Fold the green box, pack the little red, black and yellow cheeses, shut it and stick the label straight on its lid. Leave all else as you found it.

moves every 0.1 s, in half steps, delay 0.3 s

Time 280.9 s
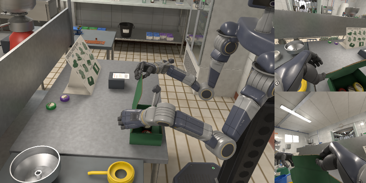C532 R513642513468529410429429502000t520543623i520556627m504550625r488547621l473549609e615677545 L503654441500575566600501498029t515476624i521431625m504431626r488431622l473429609e592660414

R506540499504502534500t496511496m500496498
R502540499504502534500
R499540498502500535500i499483494r501496498
R497540499501500533500i499485495m501493496r501493496
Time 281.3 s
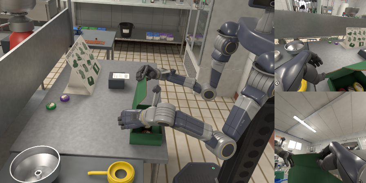C532 R516646513461520410452412501000t520544622i521557628m504552626r488548622l473549609e619678546 L503654441500575566600501498029t515476624i521431625m504431626r488431622l473429609e592660414

R497538499503500532500
R495536498503500532500
R493536499501500533500i499488496m501491496r503488495
R490534498503498532500
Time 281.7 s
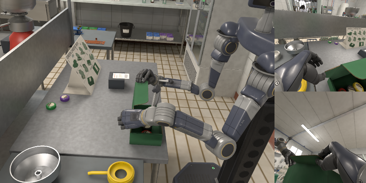C532 R516651513456507410482402501000t519542624i522555627m504555627r486555624l473549609e614677544 L502654441500575566600501498029t515476624i521431625m504431626r488431622l473429609e592660414

R490534498503498532500t500514494i499489496r503490495
R487532497502498530500
R487530497503498528500
R495522498502498517500t502516493i499492497r502486493
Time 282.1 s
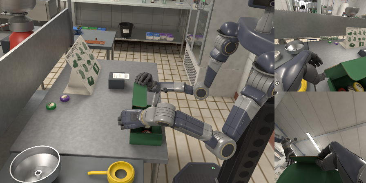C532 R514656513455495411511401500000t519541624i522554627m504556627r487557625l473549609e603675543 L502654441500575566600501498029t515476624i521431625m504431626r488431622l473429609e592660414

hold
hold
R504510498501498488500t502512496i499495499m500493497r501492497l499499500
R505506497501498484500t501504499i500499500m500498499r500497499l499500500
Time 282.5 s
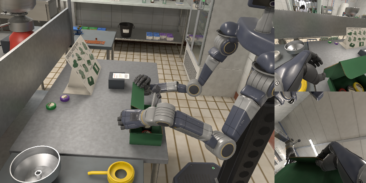C532 R513658513456488411527404500000t518540624i522552626m504556627r487558624l474550610e595671544 L502654441500575566600501498029t515476624i521431625m504431626r488431622l473429609e592660414

R510502497500498478500t500499500i500501500m500501500r500501500l500501500
R513496498499498471500t500498500i500502501m500502500r500502500l499502500
R516488501499498467500t500497500i500503501m500503500r501502499l499504500
R517482503499498462500t500496500i500507501m500503499r501503499l500505500
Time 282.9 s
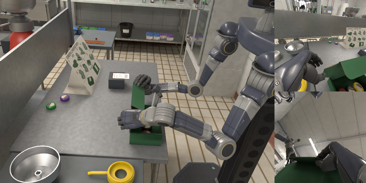C532 R514657513455492411519402500001t518539624i522554627m504557627r487560624l473550610e600673543 L502654441500575566600501498029t515476624i521431625m504431626r488431622l473429609e592660414

R518478509499498462500t499488500i500514498m501510498r500509498l500515500
R518474513499500462500t498488500i499512496m501512497r501508498l500517500
R516472519499500462500t498491500i499515495m500508498r500506499l500510500
R513470522497500463500t498496500i498512496m500502500l500507499
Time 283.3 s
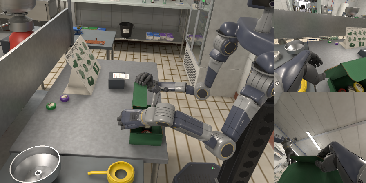C532 R517654514456504410493400500013t518534624i522561628m504562627r488564623l473557610e612677544 L502654441500575566600501498029t515476624i521431625m504431626r488431622l473429609e592660414

R510470529498500465500i499503500l500504499
R507470532498500465500i500496502r500499500
R504472534498500465500i501493502
R502476535498500465500
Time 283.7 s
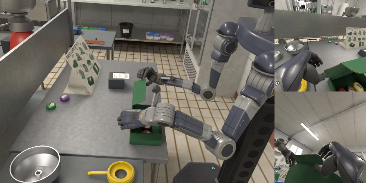C532 R519648519458515410465406500033t516525624i520576623m504570625r488570622l473570609e619678546 L502654441500575566600501498029t515476624i521431625m504431626r488431622l473429609e592660414

R495482534497500463500
R486488534497500463500
R482492531498500465500
R480494532500500464500
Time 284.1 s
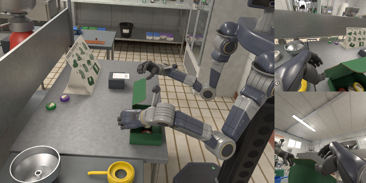C532 R519644525463524410444417501030t515525624i521569625m504569625r488569622l473572609e619678546 L502654441500575566600501498029t515476624i521431625m504431626r488431622l473429609e592660414

R482496531500500464500
R481496530500500464500
R483502524505502466500
R482508518511504468500
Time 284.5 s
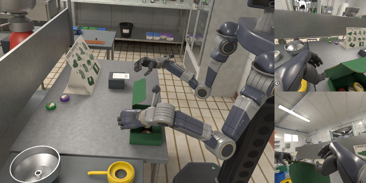C532 R515643532471533410423436501030t515525624i521569625m504569625r488569622l473572609e612677547 L502654441500575566600501498029t515476624i521431625m504431626r488431622l473429609e592660414

R485512510516506470500
R487516504521506470500
R487516502521506471500
R486518503522506473500
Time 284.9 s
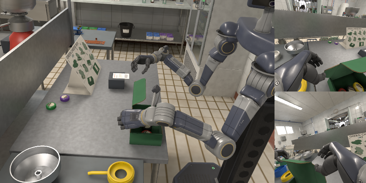C532 R510645537480546414408461500030t515525624i521569625m504569625r488569622l473572609e601674549 L502654441500575566600501498029t515476624i521431625m504431626r488431622l473429609e592660414

R485518501522506473500
R485518501522506473500
R485518501522506473500
R487518502521504474500
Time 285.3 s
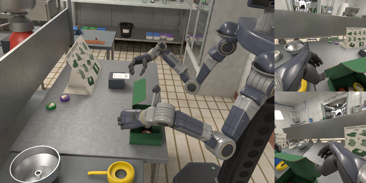C532 R507650538488564424402482500030t515525624i521569625m504569625r488569622l473572609e593671551 L502654441500575566600501498029t515476624i521431625m504431626r488431622l473429609e592660414

R494510501513502485500
R498502501504502496500
hold
hold
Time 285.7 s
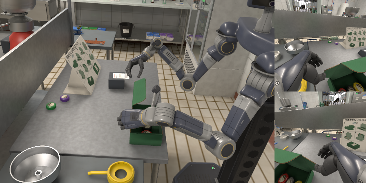C532 R505654539498574433400499502030t515525624i521569625m504569625r488569622l473572609e588667552 L502654441500575566600501498029t515476624i521431625m504431626r488431622l473429609e592660414

hold
hold
hold
R504498498
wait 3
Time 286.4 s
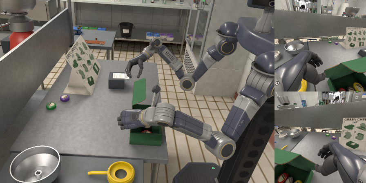C532 R504654539498575434400499502030t515525624i521569625m504569625r488569622l473572609e587667552 L502654441500575566600501498029t515476624i521431625m504431626r488431622l473429609e592660414

R505518484501500502500t500504500i500496500m500495500r500494500l500495500 L504516518t500495500i500505500m500506500r500505500l500505500
R506536468502500504500 L506536535499500503500
R505544462i500496500m500495500r500494500 L507544541t500495500i500505500m500506500r500505500l500505500
R501540466t500504500i500496500m500495500r500494499l500495500 L504540536499500503500t500496500i500506500m500506500r500505500l500505500
R501524479i500496500m500495500r500494500 L503524523t500496500i500505500m500506500r500505500l500505500
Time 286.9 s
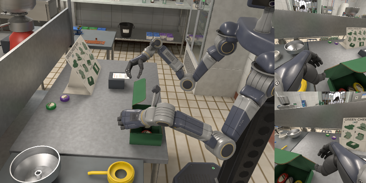C532 R505656537497575434400499502028t515525624i521568625m504569626r488568622l473571609e588668551 L502656443500575566600501498028t515475624i521432626m504432626r488431622l473429609e593661415

Rt499503500i500496500m500495500r500494500l500496500 Lt500496500i500506500m500506500r500505500l500505500
Rt499504500i500496500m500494500r500495500l500496500 Lt500496500i500506500m500506500r500505500l500505500
Ri500496500m500495500r500494500l499496500 Lt500496500i500506500m500506500r500505500l500505500
Rt500504500i500496500m500494499r500494500l499496500 Lt500496500i500506499m500506499r500505500l500505500
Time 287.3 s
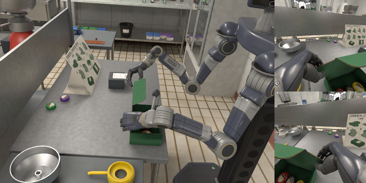C532 R505664530497576435400498502017t516530624i521563625m504562626r488560622l473564609e594671549 L503664450499575566600503498014t515469624i521439626m504440626r488438622l472436609e597666420

Rt500504500i500495500m500494499l500496500 Lt500496500i499505499r500505500l500505500
Rt500504500i500495500l500495500 Lt500496500m500501499r500505500l500505500
R502498499498502501500t500505500i500495500l500495500 L503498501500498500500t500496499m500502499r500507500l500507500
R506500499498516501500t500499500i500495500m500501500l500496500 L507498501500484500500t501489496i500505498m500504498
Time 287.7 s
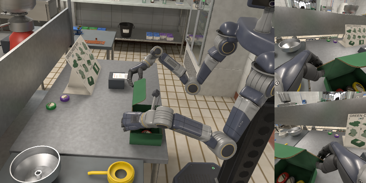C532 R505664530497576435400498502006t515535624i521558625m504554625r488552622l472559609e595671549 L503664450499575566600503498002t515464624i522447625m504447626r488445622l472443609e597666420

R513500500500530500500t501507498i499497499m500499500r500497500l500495500 L514500502500470500500t502481492i499510496m500506497r500503499
R519500497500536500500t502515494i499494497m500496498 L519500502502464499500t502479491i499510495r501504498
R519498497498538501500t502522491i499492495m500494497r500496498 L517498503503462501500i499510496m501506498r501505498
R518500496498538501500r501495497 L518498504501462502500r501505498
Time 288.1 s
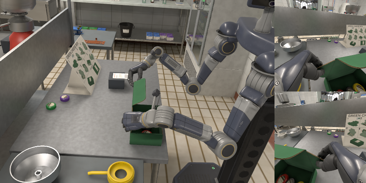C532 R505664530491575434401497511001t515536625i521553626m504552625r488551622l472554609e599673548 L503664450494575566600503506000t515463624i521448625m504448625r487450623l472450609e601668422

R518500496500538500500t502520492i499491496m500494497r501494497l500499500 L519500506500464500500
R519500493499538498500 L520500508502464499500m500507497r501506497
R521502492497538499500r501495498l500499500 L521502512502462499500
R523502488497536499500i500492497r502494497 L523502515502462499500
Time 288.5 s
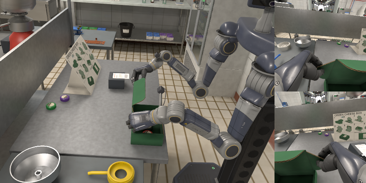C532 R508664529472575440408497538000t515539624i521552624m504552625r487551622l472551609e609676546 L506664450475575562594503534000t515462624i521449625m504449626r487449623l472451609e609673429

R523502484499538498500 L525502519502464499500
R523502475499538498500 L524502526502464499500
R522502469498538501500 L525502532502462499500
R520502463498536501500i499490496r500497498 L522502540502462499500
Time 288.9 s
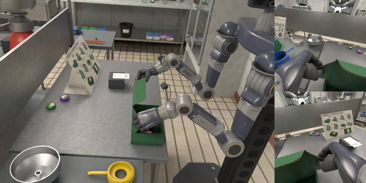C532 R512664527457574449422498563000t515539624i521552625m504552625r487551622l472550609e616678545 L510664452458574553580503559000t515462624i521450625m503449626r487449622l472451609e615676435

R517504458498534501500 L518504545503466501500m501505497r500502499
R519510457499526507500t500518493i499487495r499500500 L521510543500476509500
R527518460504514516500i499488495r500501501 L528518538497486517500i499513494m501503498
R537530470506504526500 L538530528495496525500t499481492i499513495m501502499
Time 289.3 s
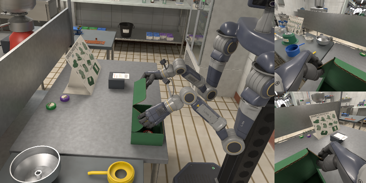C532 R516664522443574463444497583000t516540624i521555626m504551624r488547620l472550609e616677543 L515664458445574539560503580000t516462624i521447626m503450625r488453621l472451609e617677439

R540536478507498528500 L541536520495502530500
R527528482504494518500t497516493m501495498r500499500 L526528516497504517500
L506516513500506504500
Rt496515493 Lt497483494i500517494m500505498
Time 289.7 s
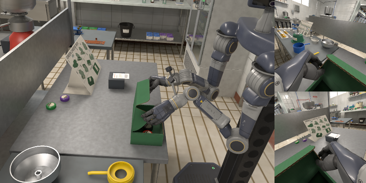C532 R522667517428564474456486589000t518541624i521558626m504551625r488548621l472550609e626679549 L521667462429564530549514586000t517461624i520444626m504450625r488453620l472451609e636678443

R498508487
Rt494515493r500499500
R501510488499494498500 L502510513499504498500
R512516487501496502500 L509516513497506504500
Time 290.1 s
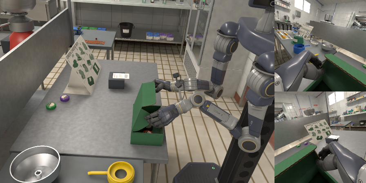C532 R524668517424560475457482588000t518541623i521558626m504551625r488547621l472550609e628679551 L523668462425560530548517586000t517460623i520443627m504449625r488453620l472451609e639678443

R521522487502496508500 L518522513497508508500t496484493i500517493
R525526487503496514500t493515494r500499500 L521526512498506514500
R524530490504496518500 L521530512497502517500e564484520
R524534490504498518500 L523532511496500520500e556482519
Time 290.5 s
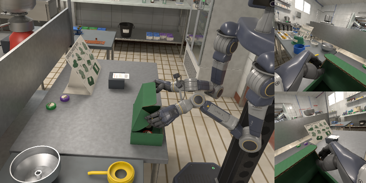C532 R525669517423559475457481588000t518541623i521558626m504551625r488546621l472550609e629679552 L524669462424558529548519586000t517460624i520443627m504449626r488453620l472451609e642678444

R522534491502500517500 L522534509498500519500e547484513
R520534495503500519500 L519534506501500520500t495484493i501518493m500503498
R517534498503500519500 L517534503501500520500
R514534502503498519500t494514494i500484494m500494497 L514532497501502520500
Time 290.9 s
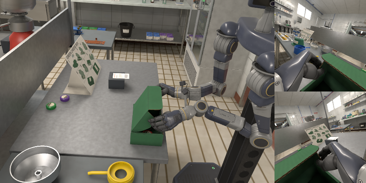C532 R530674517414546478463472588000t517541624i521559626m504551625r488545621l472550609e637677559 L529674462415546526542529586000t517460624i519443627m504450625r488453620l472451609e657674448

R512530505502496517500i499482494 L510526497500504518500i498516494
Ri499483494 L505516502
hold
Ri500483493
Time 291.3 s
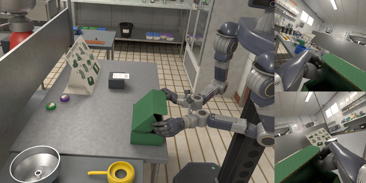C532 R534679517407532480469465588000t516541624i521558626m504551625r488545621l472550609e640676562 L532680460409532525536534587000t517460624i523444627m504451625r488453620l472451609e662672447

hold
Rt494515493i499485494 Lt496489496i498511497m500501500
R501506497 Lt499497499i500503499m500501500
Lt500501500i500499500m500499500r500499500l500499500
Ri499484493 Lt500502500i501496500m500498500r500497500l500497500
Lt499503500m500496500r500496500l500496500
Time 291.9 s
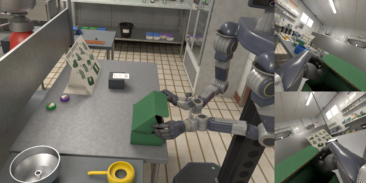C532 R534680518407529479469465588000t516540624i522557626m504550625r488545621l472550609e641676562 L532681461408530526535535587000t517461624i523444627m504451625r488453620l472451609e662672446

Lt499505500i500493500m500493500r500492500l500494500
Rt493516493i498486494m501496498 Lt499511500i500490498m500486500r500482501l500482500
Lt499509500i498490498l500484500
Ri498485494 Lt499506500i498495498m500490500l500489500
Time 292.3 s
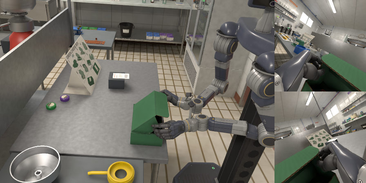C532 R534680518407529479469465588000t516540624i522556626m504550625r488545621l472550609e641676562 L532681461408530526536535586005t517464624i523439627m503448625r488450620l472448609e662672446

Ri499483493m500496498 Li499500500l500496500
Li500503500
hold
L507502496m501500500
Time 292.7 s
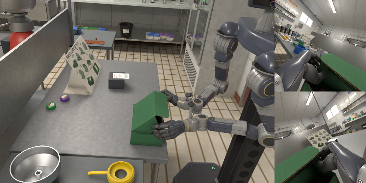C532 R534680518407529479469465588000t515539624i521556626m504550625r488545621l472550609e641676562 L532681461408530526536535586025t516473624i522430625m503435625r488434621l472432609e662672446

L524504495499500498500
L541508493500500496500
L555510488501500488500
L553508489500500487500e555466513
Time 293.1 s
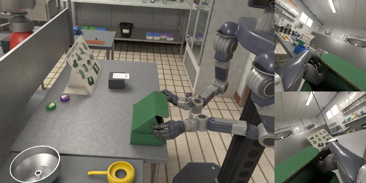C532 R534680518407529479469465588000t515539624i521556626m504550625r488545621l472550609e641676562 L533681461409531526537536586026t515473624i521432625m504433625r488433621l472431609e664671446

R500506500 L532504493500500491500e532478511
hold
hold
hold
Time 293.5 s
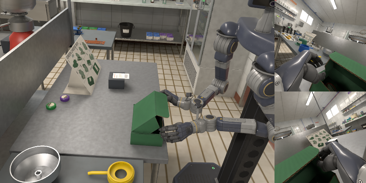C532 R534680518407529478468465588000t515539624i521556626m504550625r488545621l472550609e641676562 L544684459411538526539533586026t515473624i521433625m504433625r488433621l472431609e674665448

hold
L504490469498500492500t500507500i500494500m500494500r500493500l500493500
L508484436497502481500t500515500i500486500m500485500r500488501l500485500
L505478435496504479500t500522500i499478500m500482501r500481501l500478499
